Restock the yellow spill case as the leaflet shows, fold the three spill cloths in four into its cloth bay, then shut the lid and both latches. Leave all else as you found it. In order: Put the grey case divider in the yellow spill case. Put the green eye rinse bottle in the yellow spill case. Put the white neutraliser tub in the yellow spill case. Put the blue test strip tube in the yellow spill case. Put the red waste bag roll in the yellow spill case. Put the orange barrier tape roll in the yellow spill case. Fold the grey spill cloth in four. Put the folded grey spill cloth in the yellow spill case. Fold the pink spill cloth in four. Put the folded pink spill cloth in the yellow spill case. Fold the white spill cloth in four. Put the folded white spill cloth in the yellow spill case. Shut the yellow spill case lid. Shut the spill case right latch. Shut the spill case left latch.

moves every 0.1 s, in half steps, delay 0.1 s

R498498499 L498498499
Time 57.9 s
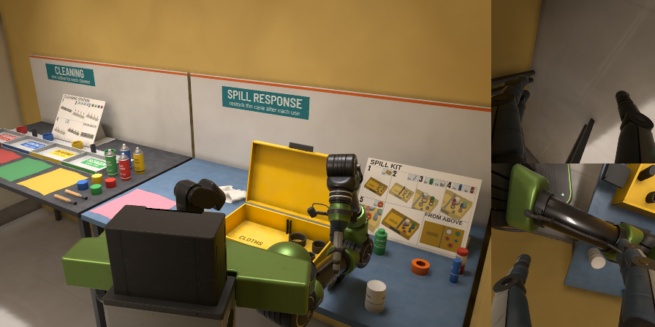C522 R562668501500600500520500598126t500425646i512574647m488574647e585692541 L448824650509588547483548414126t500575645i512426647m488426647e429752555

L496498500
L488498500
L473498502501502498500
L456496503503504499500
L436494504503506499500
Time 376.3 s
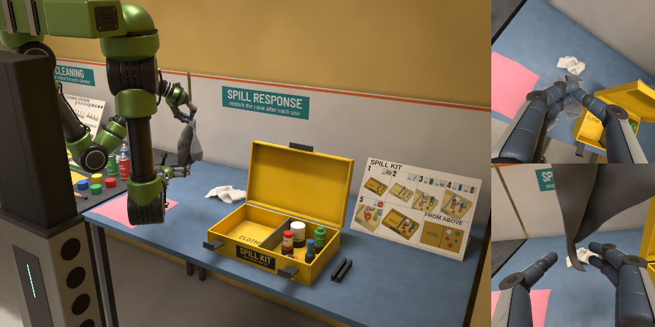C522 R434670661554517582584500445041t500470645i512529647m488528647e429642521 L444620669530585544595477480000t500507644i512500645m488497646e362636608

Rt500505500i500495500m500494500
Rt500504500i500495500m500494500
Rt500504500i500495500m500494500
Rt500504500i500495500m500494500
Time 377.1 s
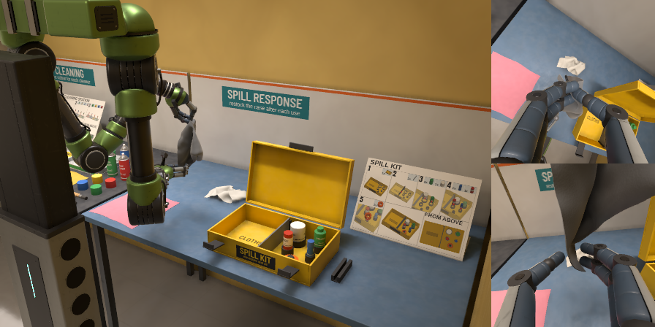C522 R434670661554517582584500445019t500480645i512518647m488515646e429642521 L444620669530585544595477480000t500507644i512500645m488497646e362636608

Rt500504500i500495500
Rt500504500i500495500m500496500
Rt500504500i500495500m500495500
Rt500504500i500495500m500495500
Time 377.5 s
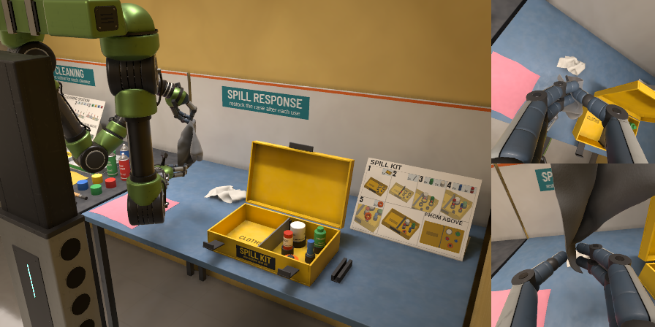C522 R434670661554517582584500445009t500485645i512512647m488510647e429642521 L444620669530585544595477480000t500507644i512500645m488497646e362636608

Rt500504500i500495500m500495500
Rt500504500i500495500m500495500
Rt500504500i500495500m500495500
Rt500504500i500495500m500495500
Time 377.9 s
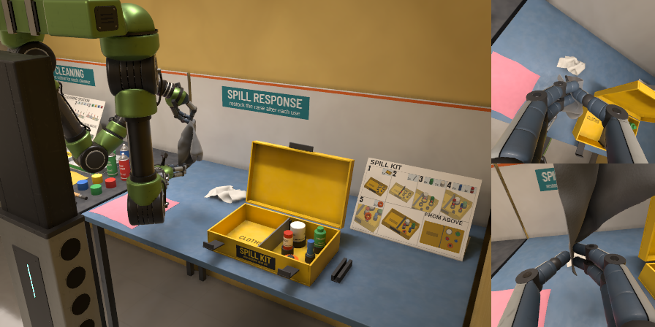C522 R434670661554517582584500445000t500489645i512507647m488504647e429642521 L444620669530585544595477480000t500507644i512500645m488497646e362636608

Rt500504500i500495500
Rt500505500i500495500
Rt500505500i500495500m500497499
Rt500506499
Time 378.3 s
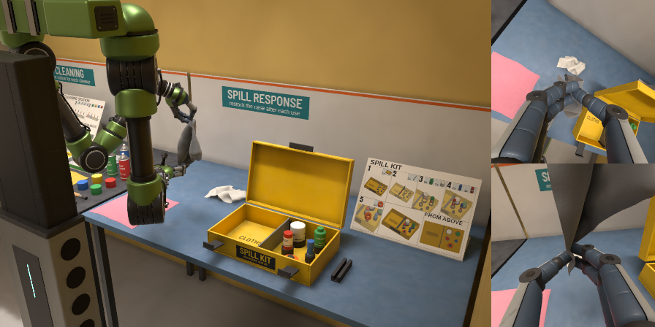C522 R434670661554517582584500445000t500491647i512504648m488503648e429642521 L444620669530585544595477480000t500507644i512500645m488497646e362636608

Rt500509496i500492496m500492496
Rt500517491i500486492m500486493
Rt500524486i500480489m500480489
Rt500523487
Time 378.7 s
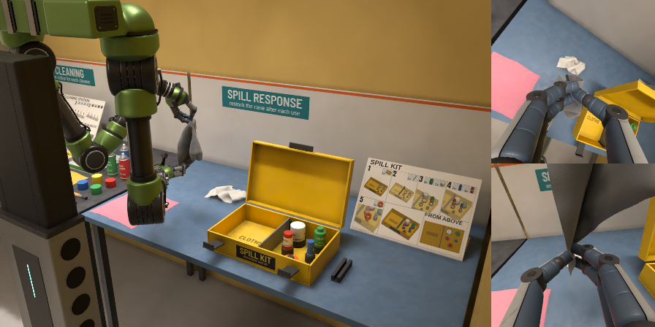C522 R434670661554517582584500445000t500492646i512503647m488502647e429642521 L444620669530585544595477480000t500507644i512500645m488497646e362636608

hold
Rm500482490
hold
hold
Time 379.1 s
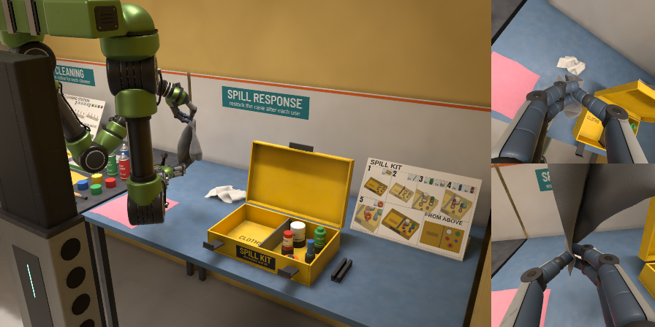C522 R434670661554517582584500445000t500493646i512503647m488502647e429642521 L444620669530585544595477480000t500507644i512500645m488497646e362636608

hold
R495496492497500501500 L500502500
R496492483495500504500 L503506502499502502500
R491488469489500507500 L511514505500504504500
R488482455483500513500 L518520509497508508500
R485476441475500517500 L525528513498510511500
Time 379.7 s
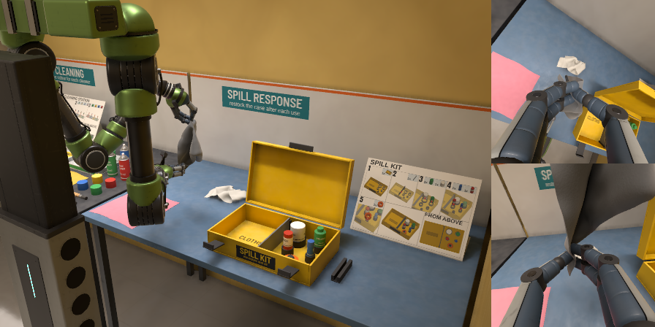C522 R434669658554521582584500445000t500493646i512503647m488502647e430642518 L444621669529585544595478479000t500507644i512500645m488497646e363636608

R484472428471500520500 L530534516497512512500
R484466424467500522500 L531542515497512512500
R485460422466500521500 L532546513495514511500
R486454425466500521500 L531554508495514511500
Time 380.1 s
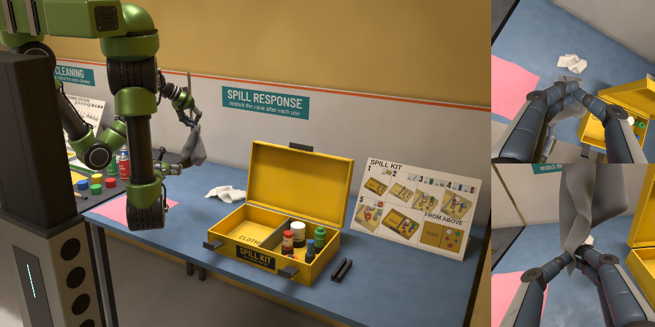C522 R431665648550539577584500445000t500493646i512503647m488502647e432640509 L449627672526588540595484473000t500507644i512500645m488497646e366634611

R487448428466500521500 L528560504495514511500
R489442431466500524500 L527566498495514511500
R492438434466502524500 L527570495495514511500
R493440439468502520500 L524568496495514511500
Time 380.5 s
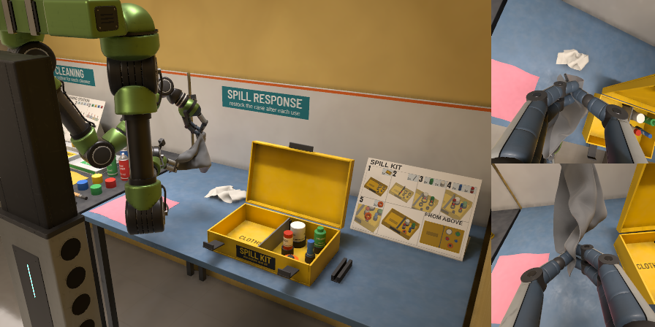C522 R429658637544558568584500445000t500493646i512503647m488502647e432639504 L454636673524590536594489467000t500507644i512500645m488497646e367633612

R494446446472502518500 L520560494494512510500
R495458459477500514500 L515546495495510508500
R498468470484500511500 L509532496497508505500
L504518498
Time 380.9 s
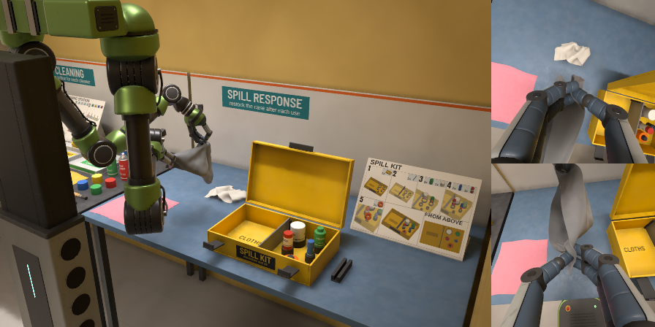C522 R429651629538571559584500445000t500493646i512503647m488502647e431640505 L457646672521592532592493461000t500507644i512500645m488497646e369633612

hold
R496496495497500501500 L499502497
hold
hold
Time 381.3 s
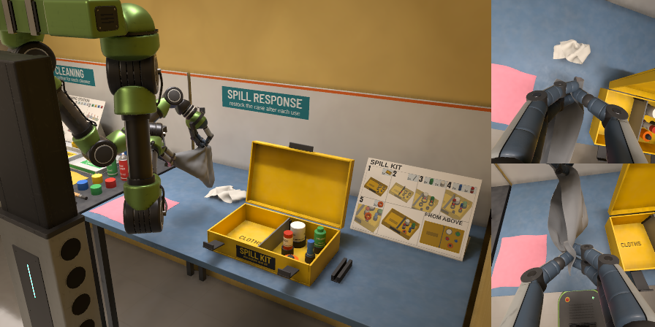C522 R429649627537574556584500445000t500493646i512503647m488502647e431640506 L458647672521593531591493460000t500507644i512500645m488497646e369633612

hold
hold
hold
hold
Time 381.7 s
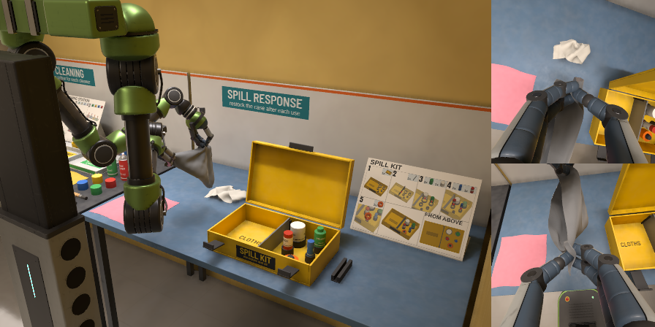C522 R429649627537574556584500445000t500493646i512503647m488502647e431640506 L458647672521593531591493460000t500507644i512500645m488497646e369633612

L500498500
hold
hold
hold
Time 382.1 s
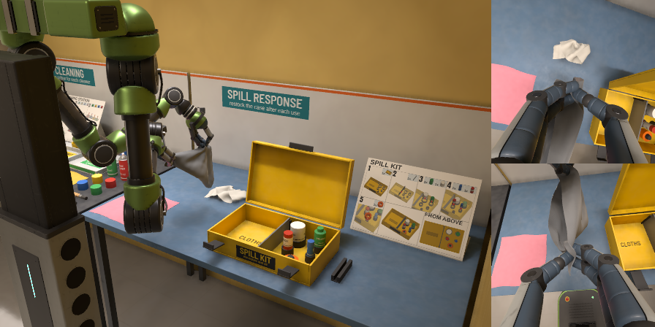C522 R429649627537574556584500445000t500493646i512503647m488502647e431640506 L458647672521593531591493460000t500507644i512500645m488497646e369632612

hold
hold
hold
hold
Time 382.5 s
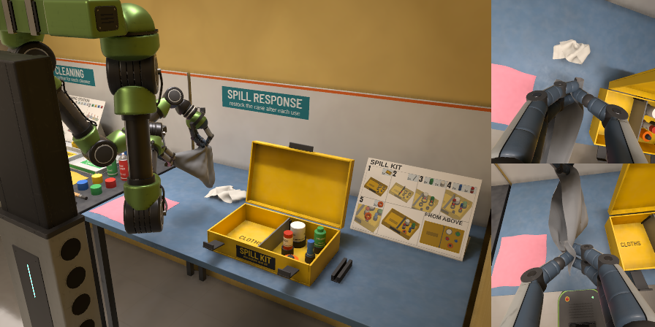C522 R429649627537574556584500445000t500493646i512503647m488502647e431640506 L458647672521593531591493460000t500507644i512500645m488497646e369632612

R466450531 L466450531
R440410557 L440410557
R439406559 L439408559
R469446535 L468448536
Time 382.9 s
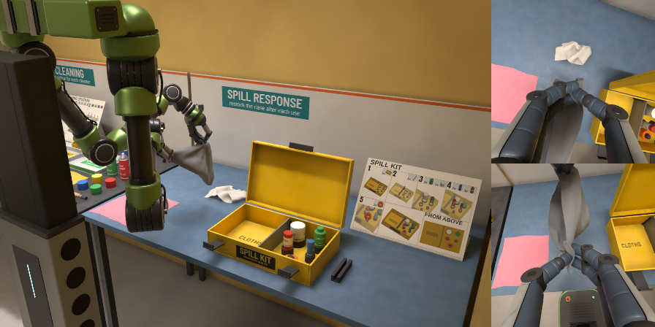C522 R424642632537574557584500445000t500493646i512503647m488502647e430642519 L454640676521593532591493460000t500507644i512500645m488497646e369631617

R540516485 L539516487
R609574439 L610572442
R661610405 L660610407
R642596414 L643596415
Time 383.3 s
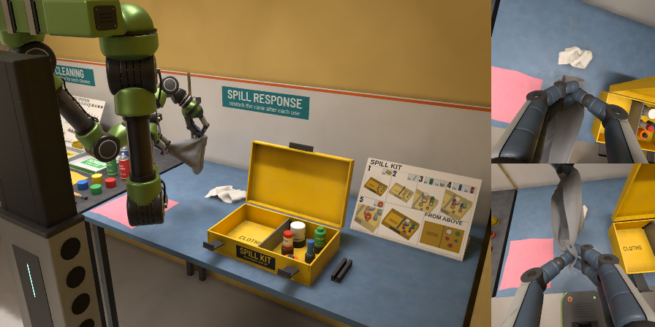C522 R430644631537574556584499445000t500493646i512503647m488502647e429641509 L459642676521593531591493460000t500507644i512500645m488497646e373630615

R586558446 L588558447
R490480508 L492480509
R406406563 L405406565
R366376588 L365378590
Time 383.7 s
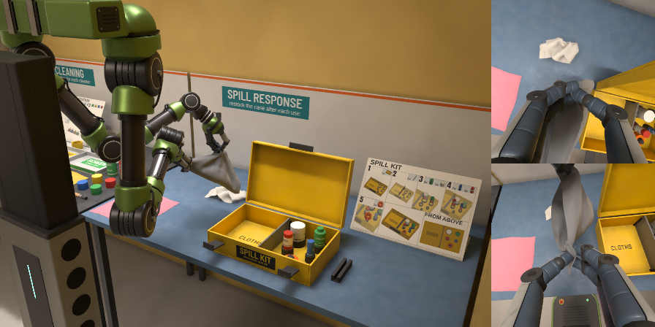C522 R443651624536574556584500445000t500493646i512503647m488502647e427640505 L472649668520593532591494460000t500507644i512500645m488497646e376629614

R422456548 L421458550
R502554494 L498554496
R542588463 L540588463
R541564462 L540562463
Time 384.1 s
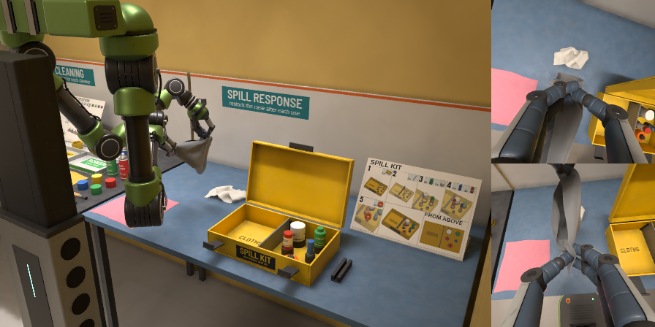C522 R431646632537574556584499445000t500493646i512503647m488502647e429641510 L461645677521593531591493460000t500507644i512500645m488497646e373630615

hold
hold
R497504501
hold
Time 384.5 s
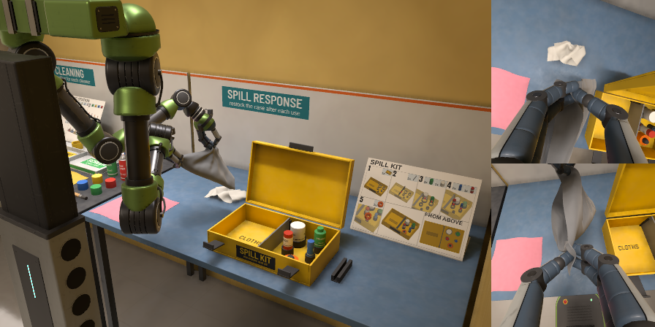C522 R436651628537574556584500445000t500493646i512503647m488502647e429640506 L466650672520593532591494460000t500507644i512500645m488497646e373630614

hold
hold
hold
hold
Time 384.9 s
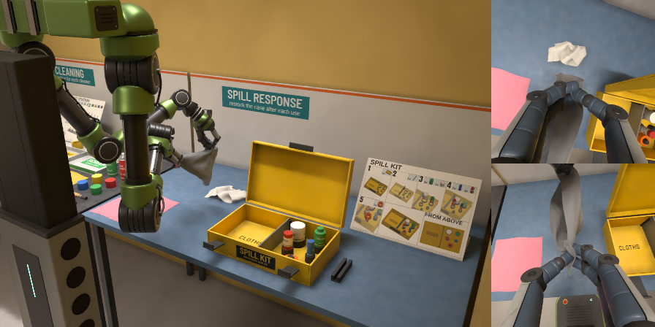C522 R435651629537574556584500445000t500493646i512503647m488502647e429640506 L465650673521593531591493460000t500507644i512500645m488497646e373630614

R499498497 L499498497
L499498497
R498498499
hold
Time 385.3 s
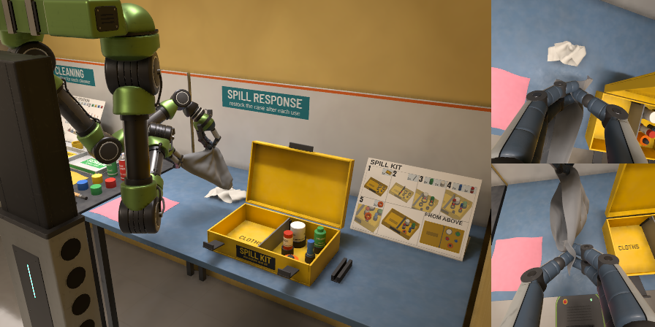C522 R436651628537574556584500445000t500493646i512503647m488502647e429640506 L465650673521593531591493460000t500507644i512500645m488497646e373630614

hold
hold
hold
hold
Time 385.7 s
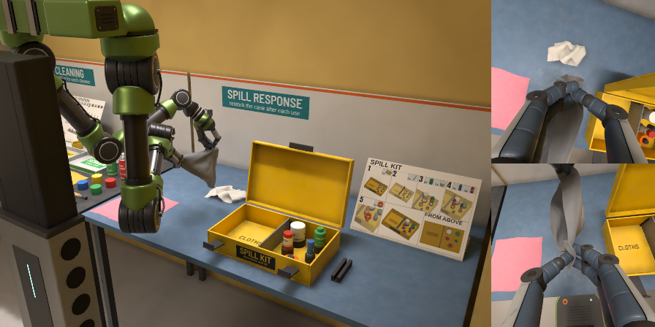C522 R436651628537574556584500445000t500493646i512503647m488502647e429640506 L465650673521593531591493460000t500507644i512500645m488497646e373630614

hold
hold
hold
hold
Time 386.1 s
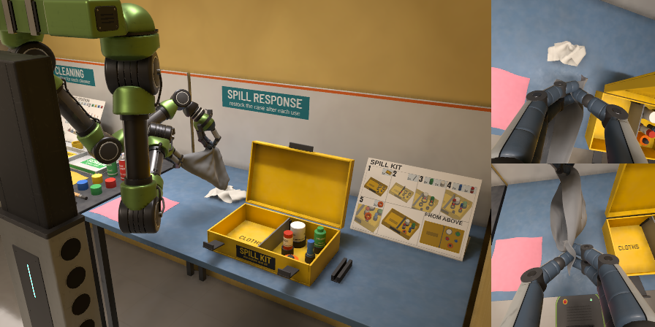C522 R436651628537574556584500445000t500493646i512503647m488502647e429640506 L465650673521593531591493460000t500507644i512500645m488497646e373630614

hold
hold
hold
hold
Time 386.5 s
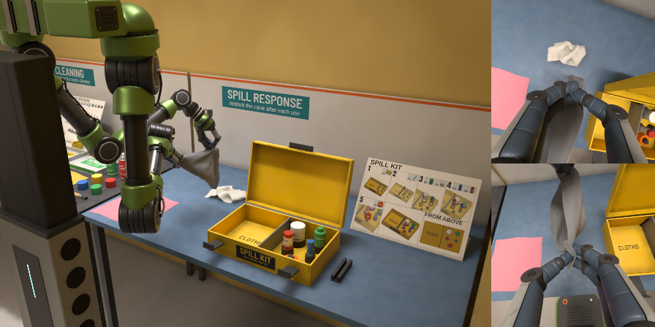C522 R436651628537574556584500445000t500493646i512503647m488502647e429640506 L465650673521593531591493460000t500507644i512500645m488497646e373630614

hold
hold
hold
hold
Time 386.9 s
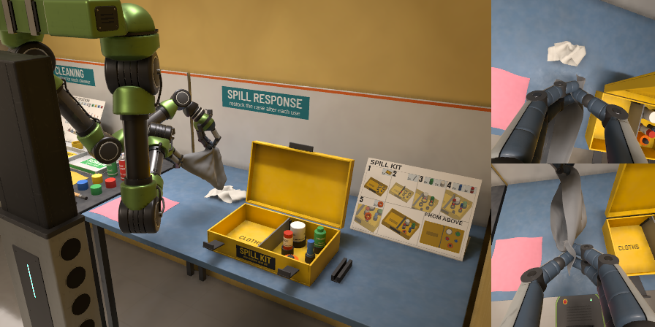C522 R436651628537574556584500445000t500493646i512503647m488502647e429640506 L465650673521593531591493460000t500507644i512500645m488497646e373630614

hold
hold
hold
hold
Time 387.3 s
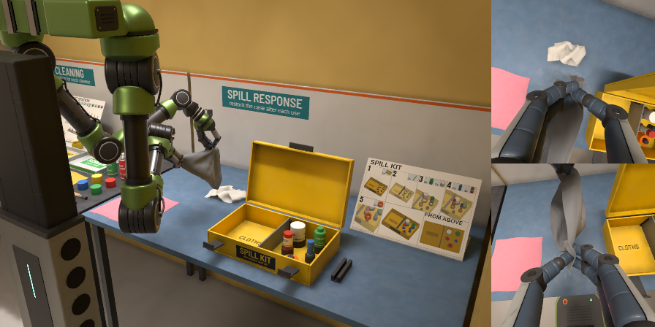C522 R436651628537574556584500445000t500493646i512503647m488502647e429640506 L465650673521593531591493460000t500507644i512500645m488497646e373630614

hold
hold
hold
hold
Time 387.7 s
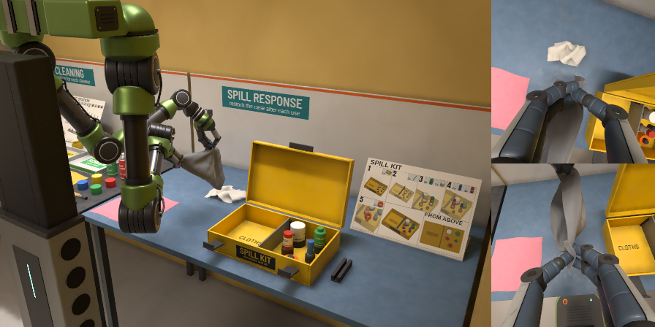C522 R436651628537574556584500445000t500493646i512503647m488502647e429640506 L465650673521593531591493460000t500507644i512500645m488497646e373630614

hold
hold
hold
hold
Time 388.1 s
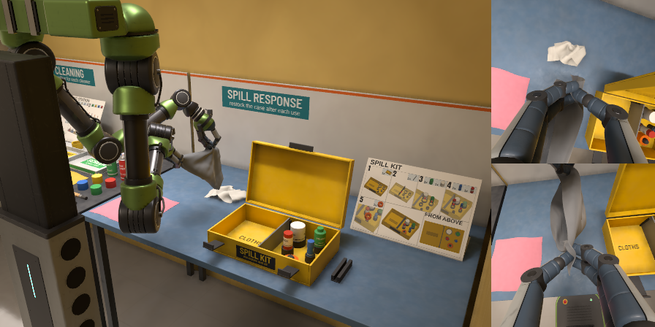C522 R436651628537574556584500445000t500493646i512503647m488502647e429640506 L465650673521593531591493460000t500507644i512500645m488497646e373630614

hold
hold
hold
hold
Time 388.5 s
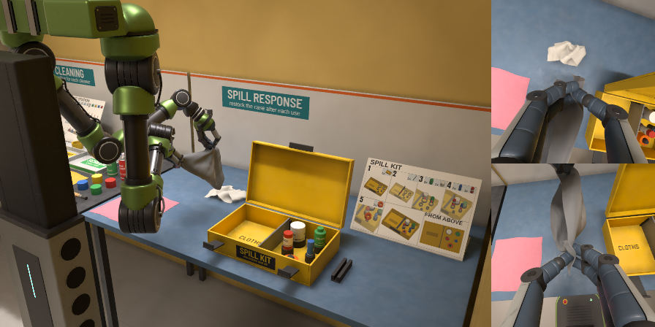C522 R436651628537574556584500445000t500493646i512503647m488502647e429640506 L465650673521593531591493460000t500507644i512500645m488497646e373630614

hold
hold
Lt500487493i500508495m500512493
Lt500501498i500493500m500497498
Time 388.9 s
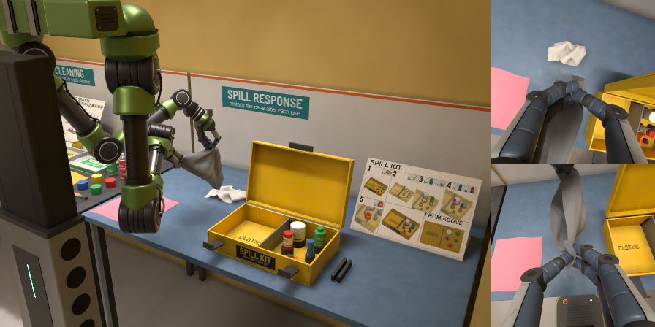C522 R436651628537574556584500445000t500493646i512503647m488502647e429640506 L465650673521593531591493460000t500507644i512500645m488497646e373630614

Lt500517502i500479502m500485500
Lt500523502i500474502m500478500
Lt500523503i500474502m500472501
Lt500512501i500485501m500480501
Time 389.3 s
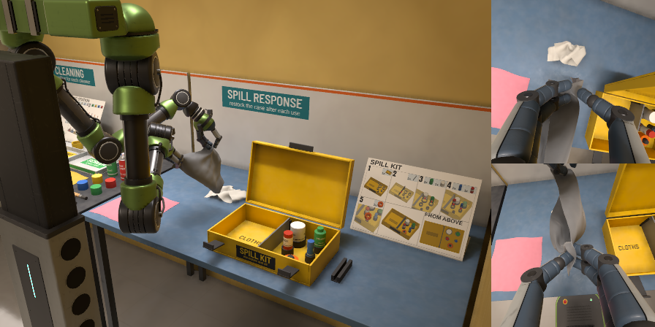C522 R436651628537574556584500445000t500493646i512503647m488502647e429640506 L465650673521593531591493460025t500524645i512481646m488482646e373630614

Li500493500m500490500
Lm500499500
hold
hold
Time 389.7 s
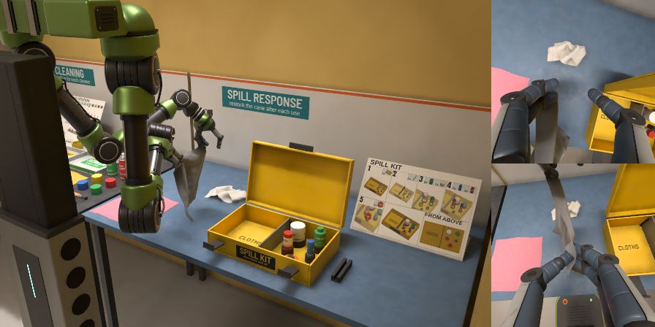C522 R436651628537574556584500445000t500493646i512503647m488502647e429640506 L465650673521593531591493460044t500531646i512470647m488469647e373630614

hold
Lm500501500
L496500502
hold
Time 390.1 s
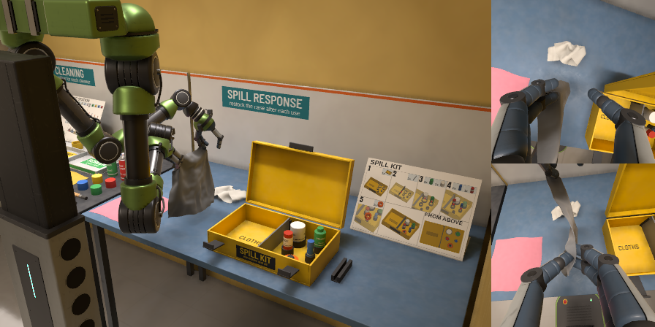C522 R436651628537574556584500445000t500493646i512503647m488502647e429640506 L465650673521593531591493460044t500531646i512470647m488470647e373630614

hold
hold
hold
hold
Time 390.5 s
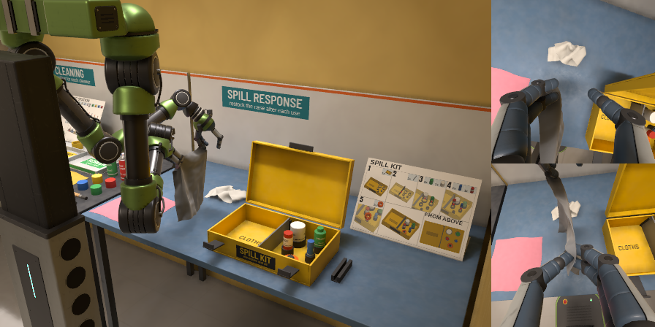C522 R436651628537574556584500445000t500493646i512503647m488502647e429640506 L465650673521593531591493460044t500531646i512470647m488470647e373630614

hold
R499496497 L487496501
R501492498500502500500 L475496506501502498500
R503486499499502502500 L453494515502504497500
